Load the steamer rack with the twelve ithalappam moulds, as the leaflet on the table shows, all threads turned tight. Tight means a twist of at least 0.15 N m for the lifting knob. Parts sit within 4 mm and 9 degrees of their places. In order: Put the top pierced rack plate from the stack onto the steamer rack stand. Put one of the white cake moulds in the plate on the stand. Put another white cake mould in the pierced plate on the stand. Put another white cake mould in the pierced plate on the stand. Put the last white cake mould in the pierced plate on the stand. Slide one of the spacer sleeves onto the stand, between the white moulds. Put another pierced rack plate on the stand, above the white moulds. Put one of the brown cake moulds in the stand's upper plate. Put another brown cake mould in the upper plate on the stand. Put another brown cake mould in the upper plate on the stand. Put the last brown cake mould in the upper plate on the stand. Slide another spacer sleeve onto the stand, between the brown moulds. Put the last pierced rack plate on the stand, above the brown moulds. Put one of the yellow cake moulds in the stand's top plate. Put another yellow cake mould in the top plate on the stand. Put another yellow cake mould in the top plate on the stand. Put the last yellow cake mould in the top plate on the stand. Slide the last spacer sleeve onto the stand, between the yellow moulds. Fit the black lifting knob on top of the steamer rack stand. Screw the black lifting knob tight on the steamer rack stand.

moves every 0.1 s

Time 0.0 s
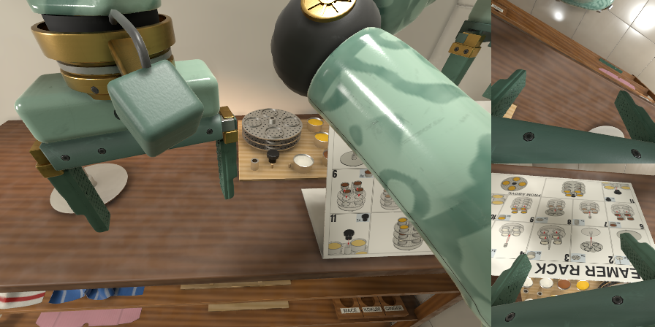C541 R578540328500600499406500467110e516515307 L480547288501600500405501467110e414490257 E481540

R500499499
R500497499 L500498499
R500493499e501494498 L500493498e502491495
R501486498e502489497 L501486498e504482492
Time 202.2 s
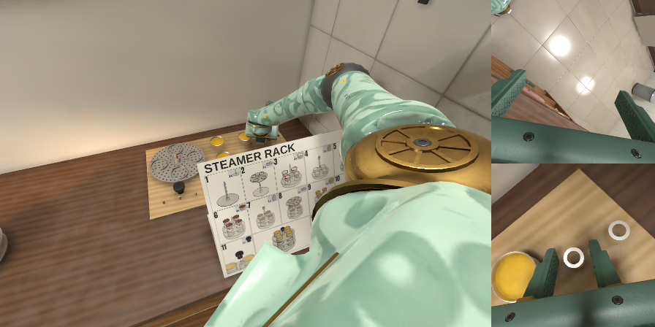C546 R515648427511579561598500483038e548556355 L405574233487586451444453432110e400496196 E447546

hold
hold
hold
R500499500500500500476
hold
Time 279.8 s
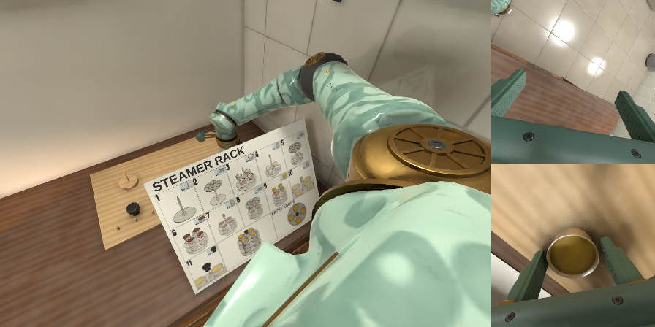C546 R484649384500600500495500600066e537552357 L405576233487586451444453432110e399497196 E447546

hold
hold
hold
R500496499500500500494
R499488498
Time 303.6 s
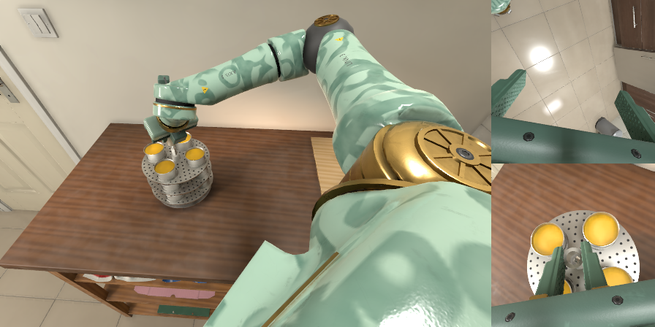C546 R445602372463579549580501560020e535538357 L405575233487586451444453432110e399497196 E447546

R500514499
R500514499
R501515500
R500515499
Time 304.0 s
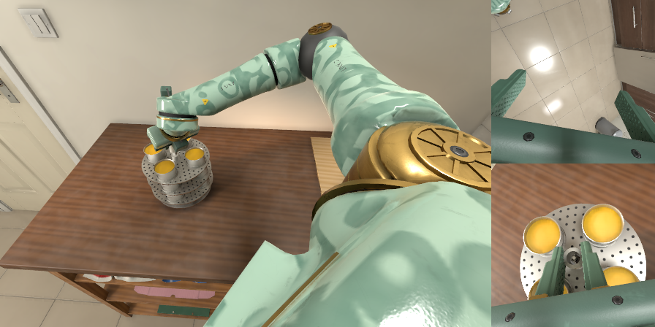C546 R445608372463579549580501559020e533541357 L405575233487586451444453432110e399497196 E447546

R500512499
R500507499
hold
hold
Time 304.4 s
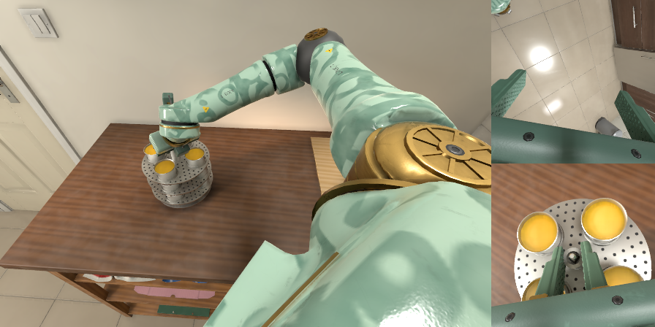C546 R445612372462578550580501559020e533543357 L405575233487586451444453432110e399497196 E447546

hold
R500500500500500500500
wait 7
R500500500500500500516
hold
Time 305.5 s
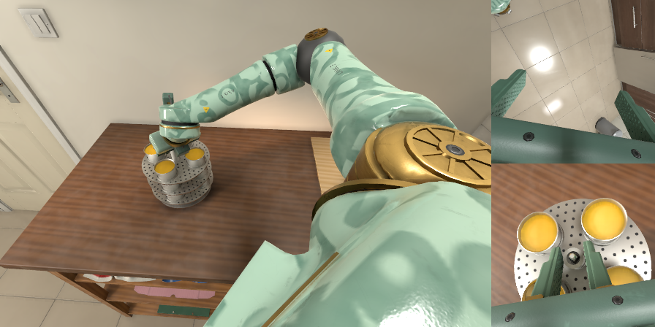C546 R445612372462578550580501559036e533543357 L405575233487586451444453432110e399497196 E447546

hold
hold
R501498498
R505495493
R509490488499500500500
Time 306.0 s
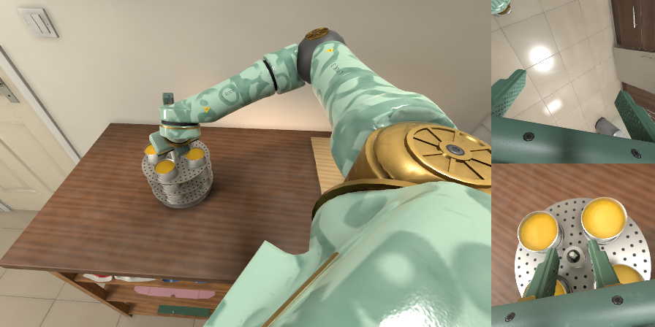C546 R446611371463578550580501559036e534543357 L405575233487586451444453432110e399497196 E447546

R515483481
R523480479498499498500
R533485485493498494500
R541493496488498491500
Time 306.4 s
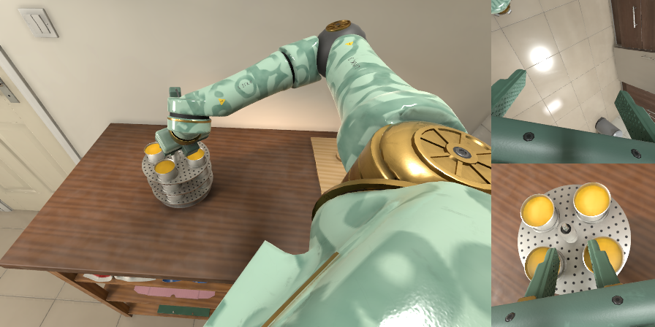C546 R455604364464582546580501561036e543540357 L405575233487586451444453432110e399497197 E447546

R542503507485497489500
R539510515485497488516
R535514519485497488500
R533517521485497487500
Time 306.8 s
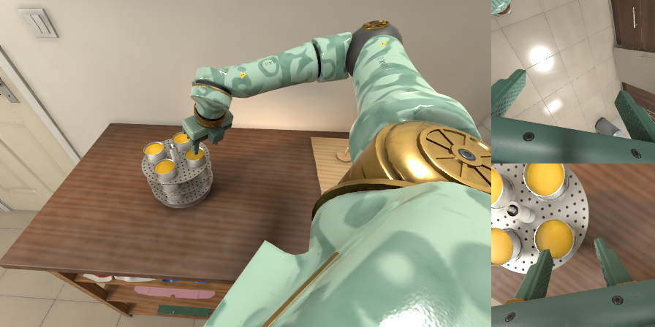C546 R471607369477594526577501564052e555540355 L405575233487586451444453432110e399497196 E447546

R533523522485497487500
R533529521486497488500
R529537518488497489500e489504503
R524543515491498491500
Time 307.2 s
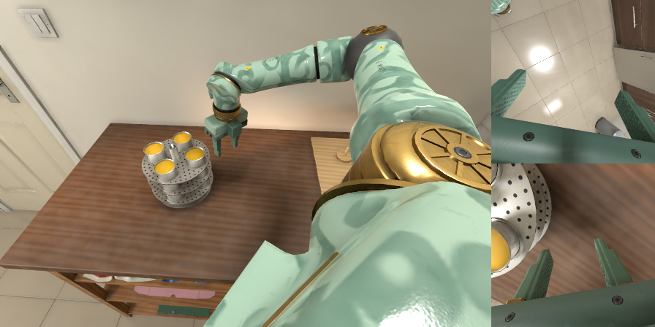C546 R484620378494600506574501567052e554541355 L405575233487586451444453432110e399497196 E447546

R516543511494499494500
R510540506497499496500
R505531502
R502521501
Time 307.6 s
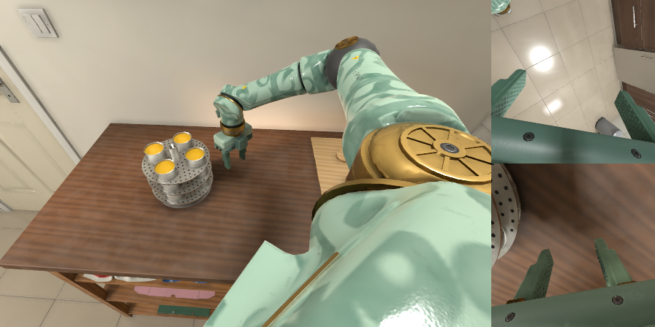C546 R489637381500600499573500568052e548546356 L405576233487586451444453432110e399497196 E447546

R500509500500500500500
hold
hold
R500500500
hold
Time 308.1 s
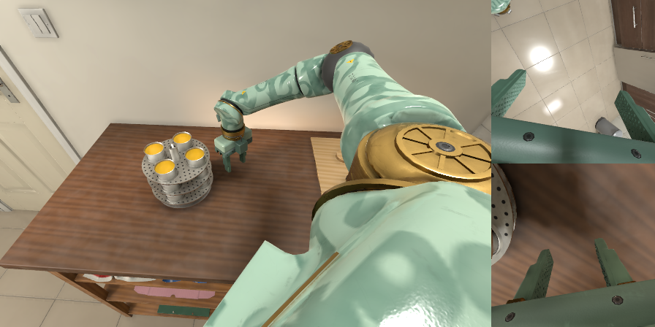C546 R489639381501600499573500568052e546548356 L405576233487586451444453432110e399497196 E447546

B499499498
B495496488
B487490471
B480485454
